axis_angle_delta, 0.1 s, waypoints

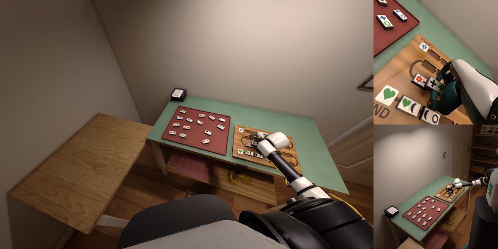R 392 -539 60, 0 0 -100, 87 -49 0, 13, tips 17 27 107, 17 66 108, 6 45 63, -10 42 56, -22 42 51. Base. Camera 67 -23 744, 65 -14 -75, -21 -98 0

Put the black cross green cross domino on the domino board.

position: -1.0 -2.9 -0.4; rotation: 0.08 -0.02 -1.00 1.0; gripper: 0.0; thumb: 0.0 0.5 -0.2; index: 0.1 -0.7 -0.3; middle: 0.0 0.0 0.0; ring: 0.0 -0.1 0.1; little: 0.0 0.0 0.0
base: 0.0 0.0 0.0
